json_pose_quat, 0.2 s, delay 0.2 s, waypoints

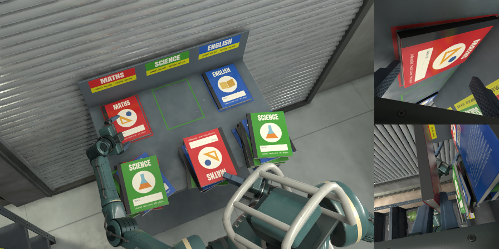R 323 -24 1018, 70 71 0, 0 0 -100, 12. L 676 269 935, 56 -51 -65, 78 5 62, 110. Base. Camera -15 287 2302, 41 -18 -90, -37 -93 2
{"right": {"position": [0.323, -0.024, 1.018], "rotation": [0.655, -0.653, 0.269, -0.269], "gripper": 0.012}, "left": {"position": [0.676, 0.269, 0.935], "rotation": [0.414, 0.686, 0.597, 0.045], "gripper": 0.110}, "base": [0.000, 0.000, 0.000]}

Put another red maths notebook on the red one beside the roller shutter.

{"right": {"position": [0.331, -0.035, 1.039], "rotation": [0.711, -0.671, 0.066, -0.199], "gripper": 0.000}, "left": {"position": [0.669, 0.254, 0.965], "rotation": [0.302, 0.709, 0.615, 0.166], "gripper": 0.057}, "base": [0.000, 0.000, 0.001]}
